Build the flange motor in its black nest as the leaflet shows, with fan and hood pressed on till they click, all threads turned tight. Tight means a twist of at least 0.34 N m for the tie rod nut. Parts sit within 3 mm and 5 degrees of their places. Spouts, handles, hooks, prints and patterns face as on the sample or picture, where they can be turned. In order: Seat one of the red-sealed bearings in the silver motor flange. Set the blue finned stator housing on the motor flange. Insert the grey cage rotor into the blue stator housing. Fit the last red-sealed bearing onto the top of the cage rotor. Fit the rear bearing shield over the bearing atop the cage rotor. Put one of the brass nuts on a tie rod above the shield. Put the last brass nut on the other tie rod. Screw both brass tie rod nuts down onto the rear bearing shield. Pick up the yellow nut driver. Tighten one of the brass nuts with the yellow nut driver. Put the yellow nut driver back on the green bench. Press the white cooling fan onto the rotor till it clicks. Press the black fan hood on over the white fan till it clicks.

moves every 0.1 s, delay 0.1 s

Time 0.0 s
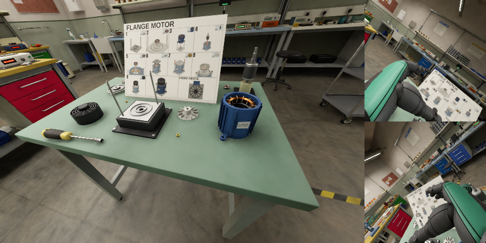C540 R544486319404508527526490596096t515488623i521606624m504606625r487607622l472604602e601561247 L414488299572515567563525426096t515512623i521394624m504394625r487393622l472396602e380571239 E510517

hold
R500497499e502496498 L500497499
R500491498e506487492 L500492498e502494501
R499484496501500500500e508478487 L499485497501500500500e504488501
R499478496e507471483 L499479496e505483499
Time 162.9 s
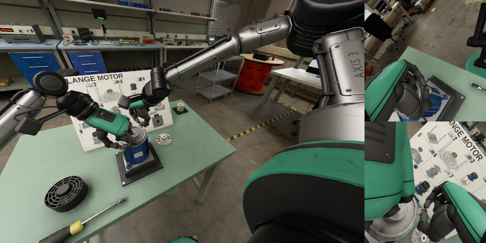C540 R462581343500600500418500558004t518533606i519557608m507545563r489543556l478542551e556492314 L457581312500600501400500492002t517466607i519442608m507455563r490457556l478459551e404565243 E467532

R500499500499467501500t499500500i499504500m500499505r500498503l500498503 L499499501501467500500m500500506r500503504l501501504
R500500499500464501500t499502500i499503500m500500506r500499503l500499503 L499500500501464500500m500502507r500501503l500501503
R499500499500462501500m500500506r500498507l501498505 L499500500500462500500m499500506r500503504l501502505
R499500499500460501500m500500506r500500504l500500503 L500501500500461500500m499500505r500501505l500500503
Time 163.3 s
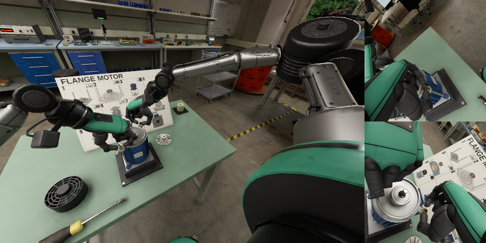C540 R462581343500600499400500507006t518532607i518561608m507545569r490541560l478540555e564511322 L456581312499600501420500440004t517467607i518439608m507457570r490459560l478460555e399569234 E467532

R500499499500455501500m500499504r500500504l500500503 L500501500500456500500m500500502
R500499499500449501500m500499504r500500502l500500502e473520512 L499500499500450499500m500500502r500499503l500500502
R500500499500445501500 L499500499500446499500m500500502r500500502
R499499499500444501500r500500502 L499500500500445500500
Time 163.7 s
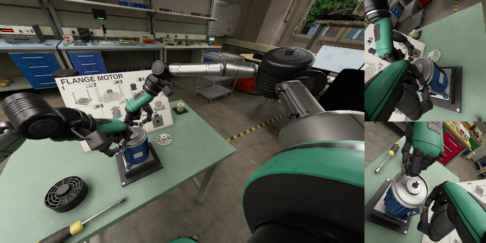C540 R462581343500600500420500440005t518533607i518561608m507544574r490541564l478540558e554521327 L456582312500600501478501402004t517467607i518439608m506457573r490460565l478460558e398571232 E467532

R501500499500445501500r500500501l501500501 L500500500500444500500r500500501l501500501
R501500499500462501500r500499501 L500499499500445500500
R501500499501484500500r500499501 L501499499500461501500l501500501
Rl500499501 Ll500501501
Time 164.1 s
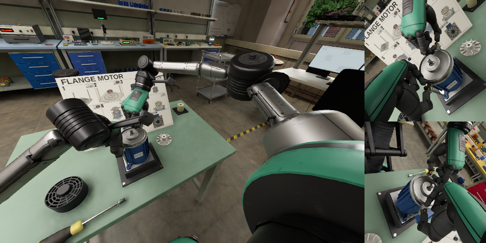C540 R462582342498600499463499407005t518533607i518561608m507544574r490540566l479540559e541523327 L456581312500600502548502412004t517467607i518439608m506457574r490460566l479460559e408572242 E467532

hold
R500499499500500499500
Rl501500500 L499500499500500500500
hold
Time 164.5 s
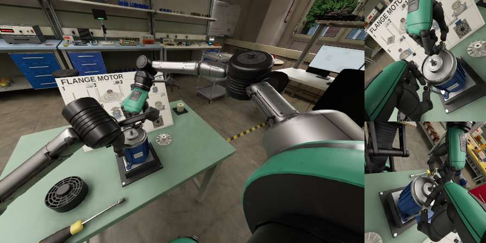C540 R463581342499600500463499407004t518533607i518561608m507544574r490540566l478539560e540523328 L456581312500600502550502414004t517467607i518439608m506457574r490460566l478461560e408572243 E467532

R500500500t500501500i500498500 L500500500t500499499i500502500
R499500501500502500500t500504500i501494500 L501501501499499500500t501495499i501505500
R498501501500505500500 L501502501499498500500
R498501501500506500500t500499499i501494499 Li500505500
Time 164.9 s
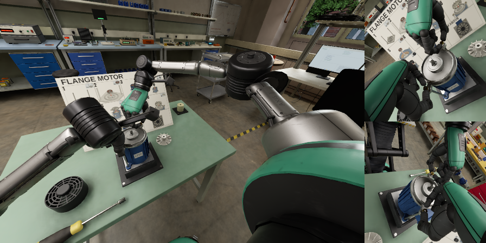C540 R462582343500600500460500408000t518535607i519557609m507544574r490540566l479539560e540523328 L456582312500600501552501414000t518464606i519442608m506457574r490460566l478461560e409572243 E467532

R499500500500504500500 L500500500500501500500t500502500i500501500
R499500500500503500500t500501498i500497498 L500500500500502500500t500500499i500503498m500500499r500500499l501500499
R500500500500504500500t501505498i501496497m500500497r500500497l500500498 L500500500500504500500t500497497i501505496m500500497r500500497l501500497
R500500501500520499500t501507497i501494496 L501501500500521500500t500495497i501506496
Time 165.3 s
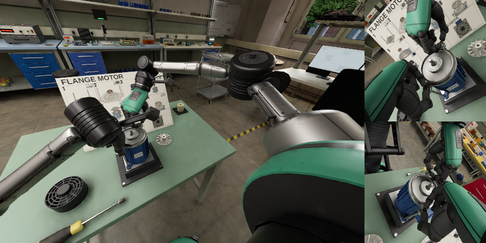C540 R462582343500600500454499411000t518534606i519556608m507544573r490540566l479539559e542522328 L456582312500600501549501413000t518465606i519443607m506457573r490460565l479461559e408572243 E467532

R500500501501541499500t500505498i501495497m500500497l501500497 L501500501499542500500m500500497r500500497l501500497
R501500501501554500500m500500497r500500497l501501497e547481492 L501500500499553500500t501494498i501506498m500500497r500500497l501499497
R501501500500556500500m500500497 L501499500500556500500m500500497
R501501500500553500500t500505498i501494497m500500497r500500497l500500498 L501499500501553499500m500500497r500500497l500500498
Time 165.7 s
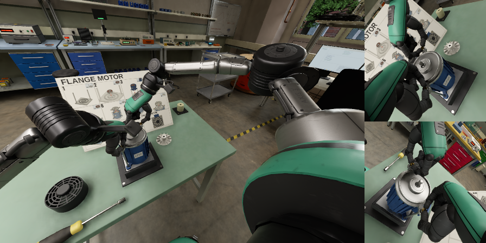C540 R462582343501600500413501451000t518535605i519556608m507544570r490540562l479540556e554518326 L456582313499600500493500400000t517464605i519443607m506457570r490460562l479461555e401571236 E467532

R500501500500548500500m500500497r500500497l500500498 L501499500501548499500m500500497r500500497l500500498
R500501499500542500500m500500497l500500498 L501499500501542499500
R500501499501534500500t501505498i501494496m500500497r500501497l500501498 L501499500500534499500t502493497i502507497m500500497r500499498l500499498
R500501499501528500500m500500497l500501498 L501500500500528500500
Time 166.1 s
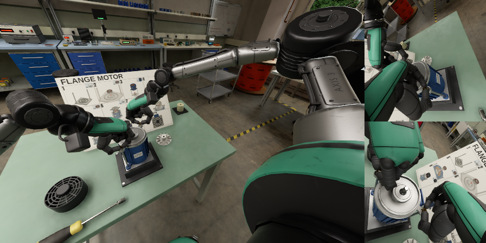C540 R462581343500600499402500520000t517535606i519555608m507544566r490540559l478540553e559499317 L456582313499600501429500430000t517465606i519444608m506457566r490460558l479460553e398569233 E467532

R500501500500525499500e477463479 L501500499500525500500
R500501500500524499500e485480488 L501500499500524500500i500505497m500499498r500499499l500499499
R501501499501526499500m500501499r500501499l500501499e492493495 L501500499500526500500
R500501500501531499500e493500500 L501500499500530501500
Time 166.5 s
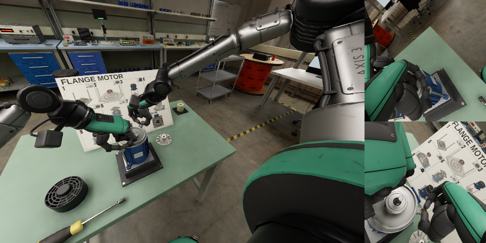C540 R462581343500600499416501554000t518535605i519556608m507544563r490541557l478541552e554490312 L457582313500600501408500460000t517465607i519445608m506456563r490459557l478459552e400568237 E467532

R500501500501534499500e492504504 L501500499500533501500t502492496m500499499r499499499l500499499
R499500500501530500500t501503499i501496498e492508507 L501500499500530500500t501495497i500504498r500499499
R499500500501517500500t500501500i500499500e496508507 L501500499500517500500t500499499i500501499m500500501r501500500l500501500
Rt500499500i500501500e500508506 Lt500501500i500499500m500501501r500501501l500501501
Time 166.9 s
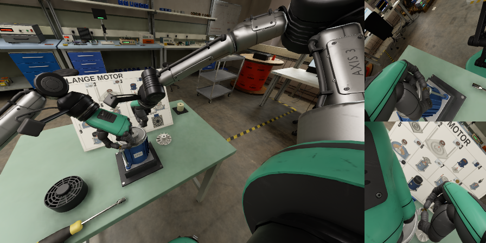C540 R462581343499600499443500582000t518535606i519556608m507545563r490542557l478542551e552492314 L457582312500600501400500498001t517466607i519445608m506455563r491458556l478458551e404565244 E467532

R499501500500499499500t500498500i500502500e503508506 L500500500500499501500t500501500i500498500
R499501500500492499500t500497501i499503500e509513508 L500500500500492500500t500502500i500497500
R500501500500479499500t500498500e521521510 L499500501500479500500t500503500i500497500
R500500500500468500500i500502500 L499500501500467500500
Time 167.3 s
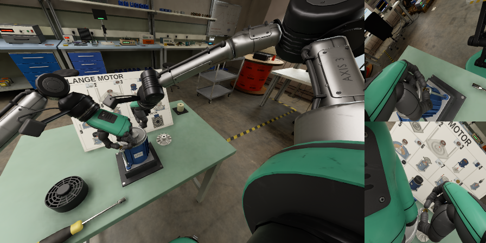C540 R462582343500600499436501577004t517532606i518558608m507545563r490542557l478542551e554496316 L457582312500600501400500490003t517467607i519443608m506456564r490459557l478459552e404565243 E467532

R500500500500463501500i500503500m500499504r500498502l501498502 L499500500500462500500t501500500i500497500m500501504r500500502l501501502
R499499500500463501500t500501501i500502500m500498507r500499506l500499503 L499499499500463500500t500498500i499498500m500500506r500502503l501502503
R500500500500464501500t500501501m500498508r500499506l501498506 L499500500500464500500m500500506r500501506l501501505
R500500500500463501500m499500506l500500504 L499501500500464500500t500499500m500500506r500500504
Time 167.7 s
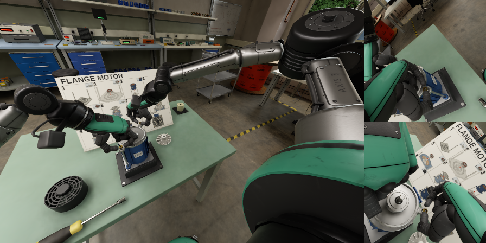C540 R462581343500600499404501529004t517532606i518561608m507543569r490540561l478540554e564507320 L456581313499600501423500436004t517467607i518439608m506456569r490461561l479461555e398568234 E467532

R500500500500461500500m499501504r500500502l500500502 L500501500500462500500m500500502r500500503l500500503
R500500499500459500500r500500502l500500502 L500500500500460500500m500500502r500500502
R500500498500455501500r500500502 L499500500500456500500m500500502r500500502l500500502
R500500498500449501500r500500502e470514510 L499500499500450500500
